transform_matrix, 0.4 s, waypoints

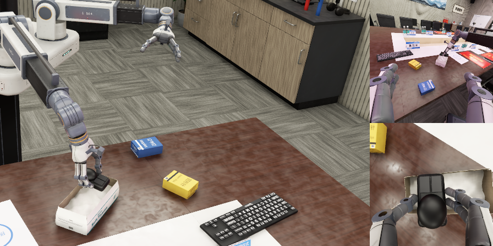R 577 -537 121, 29 11 -95, -11 -98 -15, 52, tips 0 -35 145, 12 34 147, -12 34 146. L 606 44 364, 21 -92 -34, -96 -26 12, 126, tips 0 75 145, 12 -74 147, -12 -74 147. Camera 1098 -1781 1119, -17 86 -49, 96 26 12
right matrix: 0.951 -0.107 0.290 0.577 -0.146 -0.983 0.114 -0.537 0.272 -0.150 -0.950 0.121; gripper: 0.052; thumb: 0.000 -0.035 0.145; index: 0.012 0.034 0.147; middle: -0.012 0.034 0.146
left matrix: 0.200 -0.957 0.211 0.606 -0.298 -0.265 -0.917 0.044 0.933 0.120 -0.338 0.364; gripper: 0.126; thumb: 0.000 0.075 0.145; index: 0.012 -0.074 0.147; middle: -0.012 -0.074 0.147

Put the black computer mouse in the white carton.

right matrix: 0.929 -0.108 0.355 0.585 -0.219 -0.932 0.290 -0.516 0.299 -0.347 -0.889 0.095; gripper: 0.037; thumb: 0.000 -0.015 0.140; index: 0.012 0.018 0.143; middle: -0.012 0.018 0.143
left matrix: 0.199 -0.957 0.212 0.606 -0.298 -0.265 -0.917 0.044 0.934 0.119 -0.337 0.364
